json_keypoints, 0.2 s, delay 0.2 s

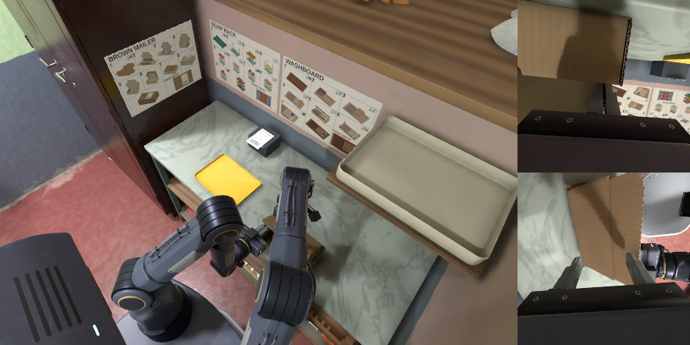R 510 29 1011, 0 0 -100, -100 1 0, 70. L 497 105 886, 97 2 -25, -2 100 -3, 2. Base. Camera 125 -199 1845, 44 41 -80, 69 -73 0
{"right": {"points": [510.6, 29.3, 1130.6, 555.1, 28.3, 1010.4, 465.2, 29.5, 1010.8]}, "left": {"points": [380.5, 102.9, 915.8, 496.3, 116.0, 885.2, 496.9, 93.8, 885.9]}, "base": [0.0, 0.0, 0.000]}

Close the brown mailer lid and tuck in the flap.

{"right": {"points": [501.4, 30.9, 1117.4, 549.3, 30.6, 997.6, 454.4, 31.1, 997.2]}, "left": {"points": [381.3, 102.5, 915.0, 496.7, 115.1, 883.1, 497.3, 94.6, 883.7]}, "base": [0.1, 0.0, 0.000]}
